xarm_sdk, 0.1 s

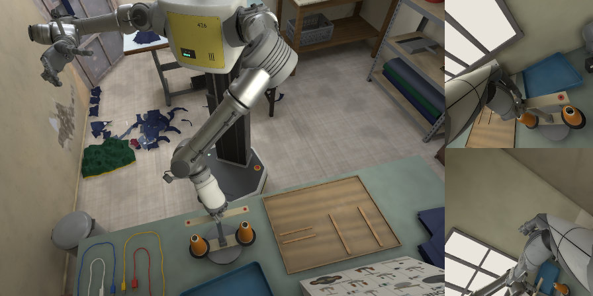R 533 -184 700, 23 97 8, 97 -22 -5, 104, tips 9 -10 133, 25 112 135, 7 113 135, -11 113 131. L 674 271 305, -1 1 -100, -56 -83 0, 7, tips 16 -34 133, 17 -67 135, 7 -49 67, -11 -47 60. Base. Camera 965 495 1104, -54 -29 -79, -37 92 -9
right.set_servo_cartesian([532.7, -183.7, 699.6, -34.6, -84.7, -68.5])
right.set_gripper_position(850)
right.move_thumb(8.8, -10.0, 133.1)
right.move_index(24.9, 112.2, 134.9)
right.move_middle(6.5, 112.7, 135.3)
right.move_ring(-11.4, 113.1, 131.4)
left.set_servo_cartesian([674.0, 271.3, 304.9, -179.7, 0.6, -33.8])
left.set_gripper_position(60)
left.move_thumb(16.0, -34.3, 133.3)
left.move_index(17.0, -67.0, 134.6)
left.move_middle(7.0, -48.6, 67.4)
left.move_ring(-10.6, -47.0, 60.1)
base.move(0.0, 0.0, 0.0)

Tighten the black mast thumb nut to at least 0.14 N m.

right.set_servo_cartesian([532.3, -183.6, 699.9, -34.1, -84.7, -69.0])
left.set_servo_cartesian([673.7, 271.7, 305.2, -179.7, 0.6, -33.8])
left.set_gripper_position(77)
left.move_thumb(15.9, -33.0, 133.3)
left.move_index(16.7, -68.6, 134.1)
left.move_middle(6.9, -48.1, 67.8)
left.move_ring(-10.6, -46.3, 60.4)
base.move(0.1, 0.0, 0.0)
